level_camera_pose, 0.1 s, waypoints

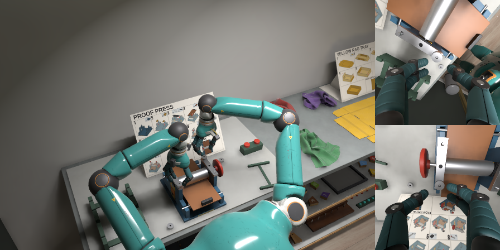R 73 977 1055, 0 100 1, -83 0 -55, 36, tips 0 -27 145, 12 26 146, -12 26 147. L -39 987 890, -2 100 -3, 84 0 -54, 37, tips 0 28 145, 12 -26 147, -12 -26 146. Base. Camera 1177, 0 63 78, 100 0 0
R518744514500600501417500445036t500500500i500500500m500500500 L490747473498600497584500446037t500500500i500500500m500500500 B500500500

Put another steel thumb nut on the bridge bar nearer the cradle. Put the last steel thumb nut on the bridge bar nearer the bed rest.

R518744514499600501416500445035t500502500
